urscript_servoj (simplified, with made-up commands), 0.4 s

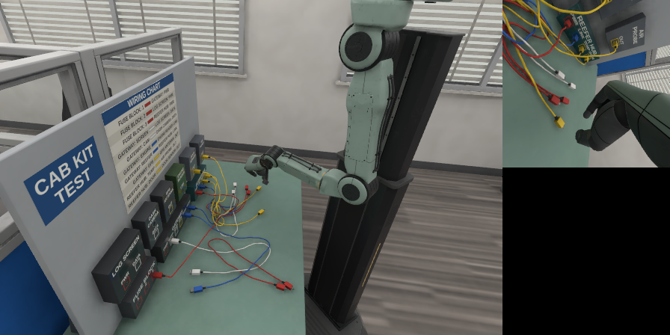R joints 77 -16 107 -23 -47 -17, 96 -418 89, -50 -26 -82, 46 -89 -1, 16, tips 19 31 149, 20 80 150, 8 52 90, -13 48 80. Torso joints 832. Base. Camera 738 468 816, -47 -70 -53, -84 54 4
servoj([1.3406, -0.2818, 1.8605, -0.4079, -0.8137, -0.2979])
rq_move(220)
set_thumb([0.019, 0.031, 0.149])
set_index([0.020, 0.080, 0.150])
set_middle([0.008, 0.052, 0.090])
set_ring([-0.013, 0.048, 0.080])
set_torso([0.832])
set_base([0.000, 0.000, 0.0000])

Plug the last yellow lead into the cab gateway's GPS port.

servoj([1.3435, -0.2772, 1.8168, -0.4370, -0.7750, -0.2645])
rq_move(221)
set_thumb([0.019, 0.032, 0.148])
set_index([0.020, 0.081, 0.150])
set_base([0.000, 0.000, -0.0002])
